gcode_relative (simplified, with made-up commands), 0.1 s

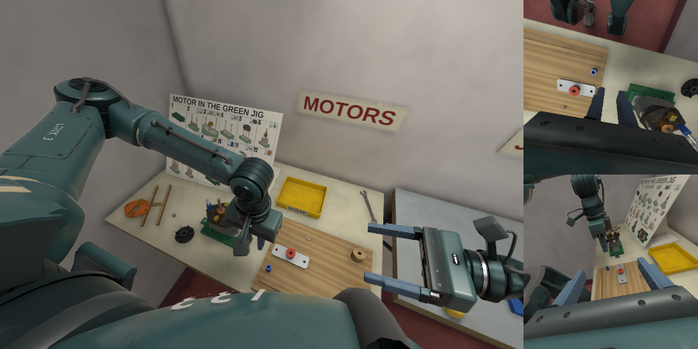R 340 -85 199, 1 95 -31, 100 -1 0, 92. L 312 145 105, -1 0 -100, 2 100 0, 23. Base. Head 24 44. Camera 104 33 554, 66 29 -69, 41 -91 0

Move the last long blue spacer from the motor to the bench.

T2 G91 G1 X5.3 Y18.0 Z14.3
